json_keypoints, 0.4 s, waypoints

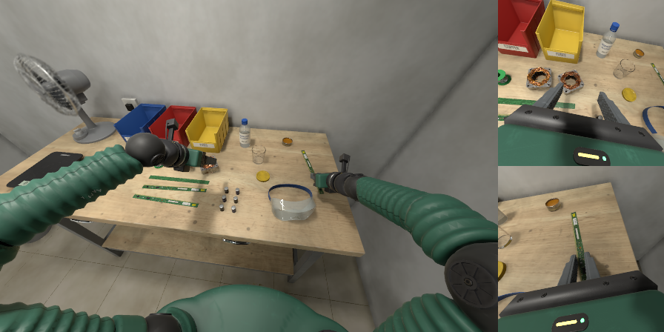R 606 -232 197, 73 12 -67, 16 -99 0, 18. L 532 222 323, 68 -10 -73, -15 -99 0, 80. Base. Head 6 46. Camera 112 9 740, 69 7 -72, 10 -100 0
{"right": {"points": [518.4, -246.5, 277.8, 602.8, -213.6, 197.0, 608.9, -250.8, 197.0]}, "left": {"points": [450.9, 234.3, 410.5, 524.5, 172.6, 322.9, 539.6, 271.3, 322.9]}, "base": [0.0, 0.0, 0.000], "head": [0.100, 0.800]}

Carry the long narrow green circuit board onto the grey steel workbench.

{"right": {"points": [518.4, -247.2, 277.6, 600.6, -202.3, 196.7, 610.9, -262.1, 196.7]}, "left": {"points": [451.4, 233.7, 411.0, 524.5, 172.0, 323.0, 539.6, 270.6, 323.0]}, "base": [0.4, -0.3, 0.000]}
